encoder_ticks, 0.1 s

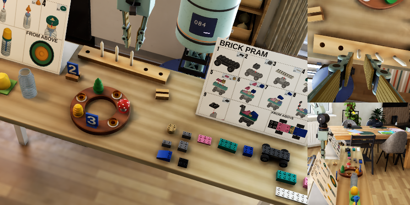R joints 22 27 123 0 30 -21, 595 -224 140, 0 0 -100, 0 -100 0, 28. Torso joints 154. Camera 1691 69 1123, -64 -10 -76, -27 96 10
2294,2352,3448,2046,2391,1805,28,154

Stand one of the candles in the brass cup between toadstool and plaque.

2294,2368,3455,2047,2369,1805,28,153
